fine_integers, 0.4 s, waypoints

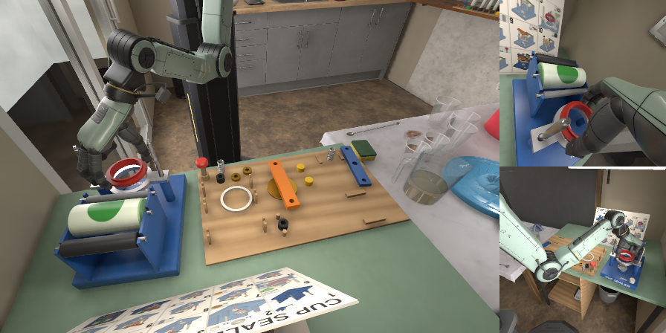R 349 -513 942, -2 1 -100, 20 -98 -1, 86, tips 19 1 149, 31 107 150, 8 107 150, -13 52 67. Camera 851 -519 1328, -57 44 -69, 62 79 -1
34949,-51337,94232,-31144,-3157,244,8644,1925,116,14890,3081,10671,15008,768,10671,14986,-1342,5223,6711

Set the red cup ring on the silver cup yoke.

35074,-51279,92830,-31191,-3166,296,7169,2011,2009,14927,2993,9735,15012,771,9834,14905,-1341,5231,6713
